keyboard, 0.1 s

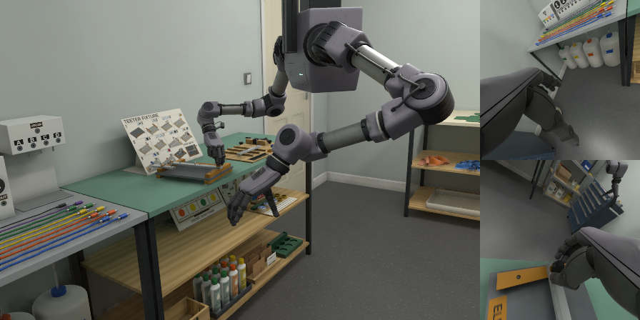R -118 465 1728, -1 100 0, 42 0 -91, 28, tips 15 25 124, 22 68 125, 5 68 125, -11 40 66, -27 37 59. L 20 408 957, 0 100 0, 99 0 16, 96, tips 15 12 123, 26 -105 124, 5 -106 125, -16 -106 122, -40 -102 103. Base. Camera 541, -1 26 97, 100 4 0

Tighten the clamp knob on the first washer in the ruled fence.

R> x3 thumb 0 2 0 index 0 -1 0 middle 0 -3 0
